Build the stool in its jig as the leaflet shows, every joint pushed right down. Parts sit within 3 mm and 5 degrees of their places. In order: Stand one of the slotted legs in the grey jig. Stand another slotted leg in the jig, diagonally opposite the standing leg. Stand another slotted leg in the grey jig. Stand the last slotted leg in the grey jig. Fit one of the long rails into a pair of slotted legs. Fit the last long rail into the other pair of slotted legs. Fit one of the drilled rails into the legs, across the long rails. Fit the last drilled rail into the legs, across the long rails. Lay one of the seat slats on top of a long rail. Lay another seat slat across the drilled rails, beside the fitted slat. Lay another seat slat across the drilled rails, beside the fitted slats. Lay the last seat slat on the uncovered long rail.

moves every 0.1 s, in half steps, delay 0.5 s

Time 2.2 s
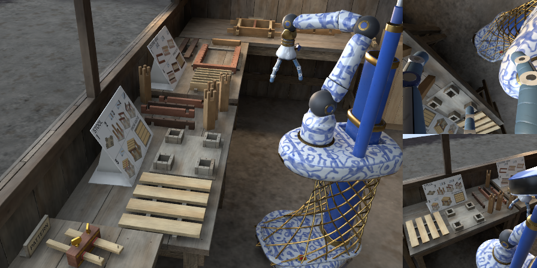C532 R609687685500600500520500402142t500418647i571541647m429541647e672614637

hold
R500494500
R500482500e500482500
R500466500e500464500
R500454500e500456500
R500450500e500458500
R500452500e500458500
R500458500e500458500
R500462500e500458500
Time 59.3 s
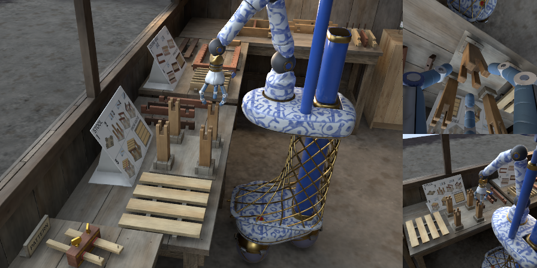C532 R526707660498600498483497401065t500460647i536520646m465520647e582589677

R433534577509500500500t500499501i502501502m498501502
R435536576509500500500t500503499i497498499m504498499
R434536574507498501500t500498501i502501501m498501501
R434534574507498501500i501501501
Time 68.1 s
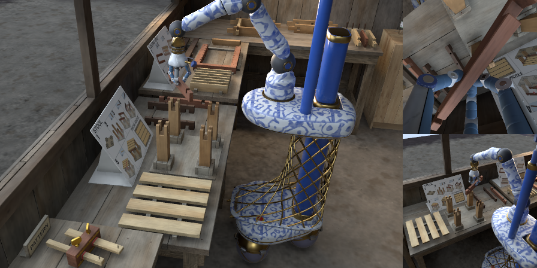C532 R485692671502600500407502464010t500480645i504508642m493508642e559600673

R477520435500530500500
R483542446498524501500
R490560465498516501500
R494568483500508500500
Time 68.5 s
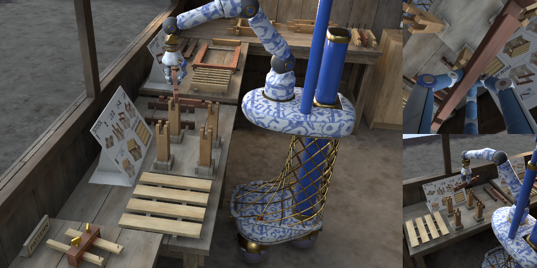C532 R479684653503600500400503491010t500480645i504508642m493508642e557604666

R497556495
R499536498
R501516502e501504493
R501504502
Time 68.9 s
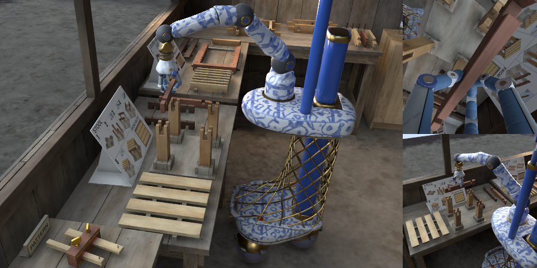C532 R475690639503600500401503513010t500480645i504508642m493508642e551611658

hold
hold
R499502503
R499506503499500498500
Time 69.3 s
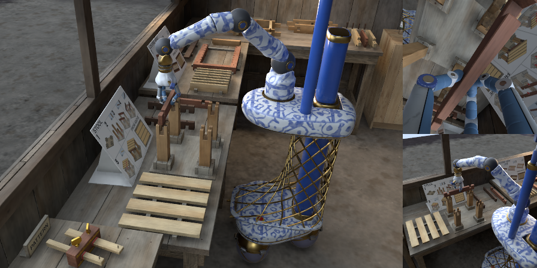C532 R474701638503600500401503515010t500480645i504508642m493508642e548615656

R499508503
R499512503
R500516500
R500520500
R500524500
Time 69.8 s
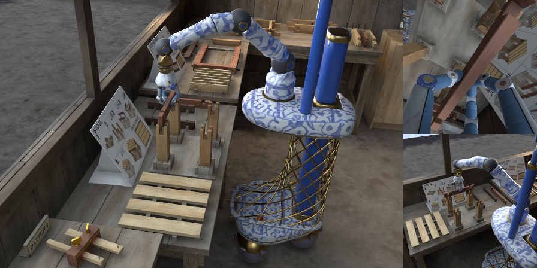C532 R474702638503600500401503515010t500480645i504508642m493508642e548616655

R500530500
R500534500
R500534500
R500526500
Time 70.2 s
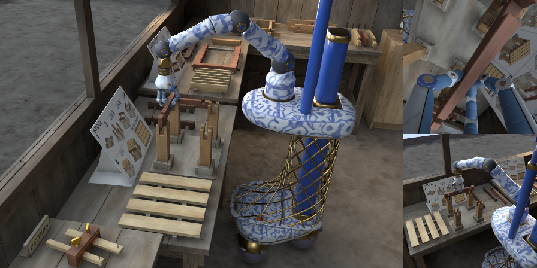C532 R474705639504600499401504515010t500480645i504508642m493508642e547617655

R501520502
R501510502
hold
hold
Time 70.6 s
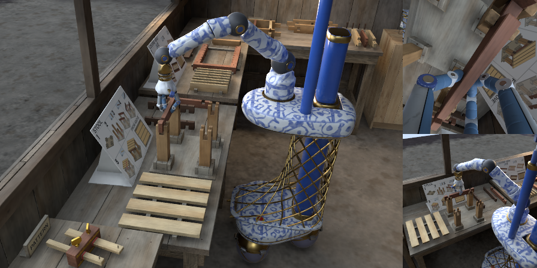C532 R474712638504600500401504515010t500480645i504508642m494508642e545619654

R500502500t500512495i490492493m510492494
Rt500501500i499500500m501500500
R500500500t500499500i501500500m499500500
Rt500499500i501501500m499501500
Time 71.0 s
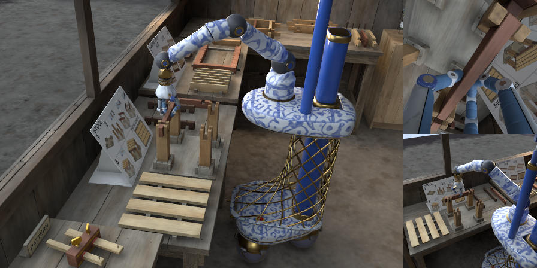C532 R474716638504600499401504515011t500479646i505508642m493508642e544621654

R500500500t500498499i502500499m499501499
Ri502501500m498501500
Rt500491500i515506502m488505502
Rt500488501i522508504m484507504
Rt500491501i518506503m484506503
R500488500t500497501
R500470500t500501500i504501501m494502501
R502448504t500498500i505502501m493503501
R502426513500496500500t500497500
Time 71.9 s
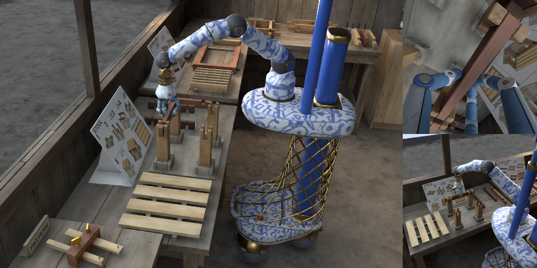C532 R474716638504600499401504515021t500474646i510511643m489510643e544621654

R502422528500490500500i504502500
R506438548500482500500
R508462572500474500500
R509484587500468500500
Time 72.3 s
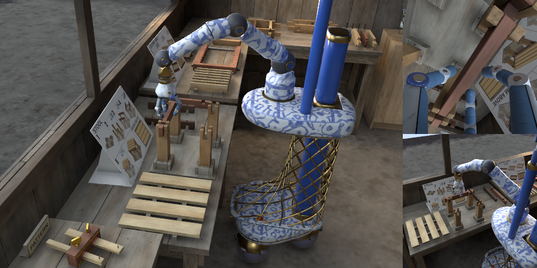C532 R474713638504600499401504515049t500466647i527516646m474516646e545619654

R511504595500466500500
R510516598500464500500
R510524599500464500500
R510528599500464500500
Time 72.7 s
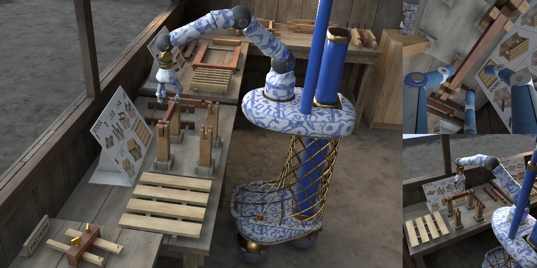C532 R475698645503600500400503507057t500463647i532518647m468519647e549612659

R511530597500464500500
R511530597500464500500e496500538
R512530599500464500500
R510532599501464502500
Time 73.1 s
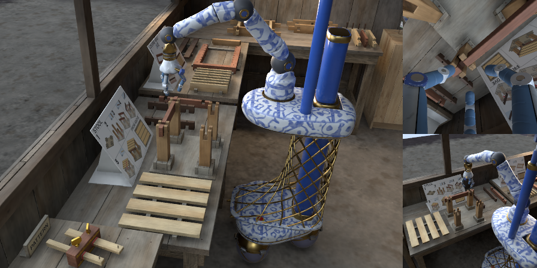C532 R477698665503600500402503481058t500463647i532519647m468519647e551607669

R510532599501464502500
R512530599500464500500
R512530599500464500500
R511530597501464502500
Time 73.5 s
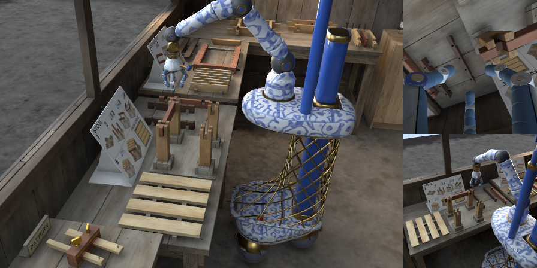C532 R480704687502600499411502454058t500463647i532519647m468519647e551606679

R511532597501464502500
R510532598501464502500
R511538597501466502500
R511542595501466502500
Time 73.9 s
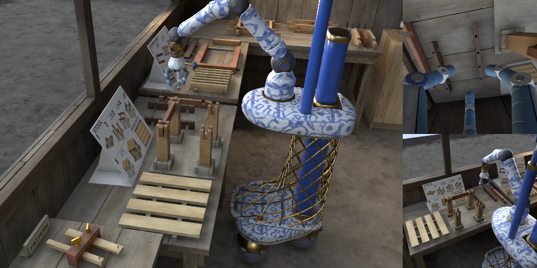C532 R483711709502600500427501431058t500463647i532519647m468519647e549608691

R511552590500466500500
R511564582500470500500
R508574567501476502500e482552545
R507584552501482502500
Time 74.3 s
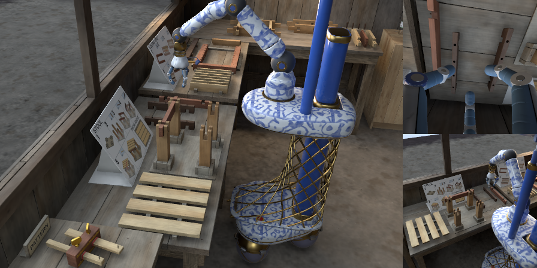C532 R485719731501600500449500414058t500463647i532519647m468519647e547612704

R505578533503488501500
R501560515503494501500
R500536504
R502514499501500502500
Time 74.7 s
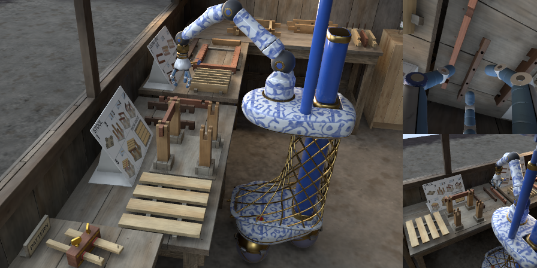C532 R488730751501600499472499404058t500463647i532519647m468519647e545622718

R502502499
hold
hold
R500512500t500505500i496497500m504497500
